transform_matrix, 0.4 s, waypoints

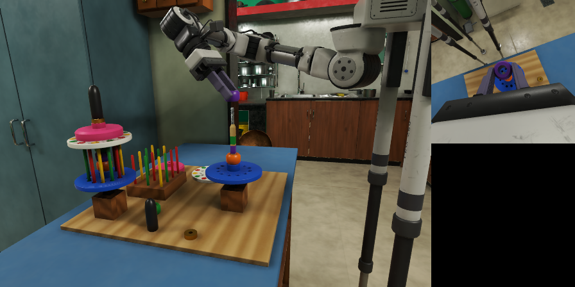R 535 196 1119, -64 8 -77, 13 99 0, 37. Base. Camera 351 862 1172, 31 -92 -25, -95 -31 -4
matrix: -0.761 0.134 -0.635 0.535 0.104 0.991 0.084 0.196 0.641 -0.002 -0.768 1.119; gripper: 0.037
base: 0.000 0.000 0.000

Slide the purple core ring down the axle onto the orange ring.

matrix: -0.762 0.131 -0.634 0.536 0.103 0.991 0.082 0.192 0.639 -0.003 -0.769 1.039; gripper: 0.000
